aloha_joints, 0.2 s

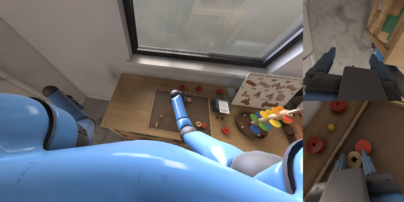R joints -13 18 65 -41 -70 78, 614 -229 831, 39 -54 -74, -81 -59 0, 42. L joints 60 27 77 0 -104 -60, 341 659 917, 0 0 -100, 0 -100 0, 94. Torso joints 742. Base. Camera 94 10 1650, 47 7 -88, 15 -99 0
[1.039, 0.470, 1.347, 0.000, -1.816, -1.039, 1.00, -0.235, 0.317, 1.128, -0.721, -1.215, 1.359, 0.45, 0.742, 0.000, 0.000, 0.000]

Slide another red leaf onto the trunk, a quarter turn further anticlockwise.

[1.039, 0.469, 1.347, 0.000, -1.816, -1.039, 1.00, -0.236, 0.311, 1.157, -0.715, -1.234, 1.342, 0.35, 0.742, 0.000, 0.000, 0.000]
